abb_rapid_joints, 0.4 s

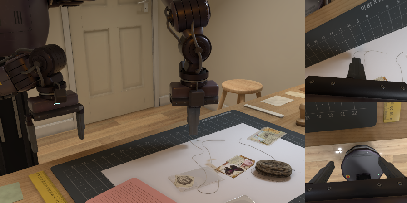R joints 8 -6 -43 106 2 -115 41, 372 47 774, 0 0 -100, 0 -100 0, 110. L joints 96 43 -112 71 -74 9 -91, 568 327 796, 0 0 -100, 49 87 0, 0. Torso joints 640. Camera 1131 -170 1135, -78 53 -33, 56 83 -3
T_ROB_R: MoveAbsJ [7.7,-5.7,-42.7,105.7,2.2,-115.2,41.0], vmax, fine, tool0;
T_ROB_R: g_MoveTo 110.0;
T_ROB_L: MoveAbsJ [95.8,43.1,-112.3,71.2,-73.6,9.5,-90.5], vmax, fine, tool0;
T_ROB_L: g_MoveTo 0.0;
Set_torso [640.2];

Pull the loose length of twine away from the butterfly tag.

T_ROB_R: MoveAbsJ [7.8,-5.8,-42.7,105.8,2.2,-115.4,41.0], vmax, fine, tool0;
T_ROB_L: MoveAbsJ [96.3,42.4,-112.3,79.2,-72.8,7.9,-66.2], vmax, fine, tool0;
T_ROB_L: g_MoveTo 2.6;
Set_torso [638.7];
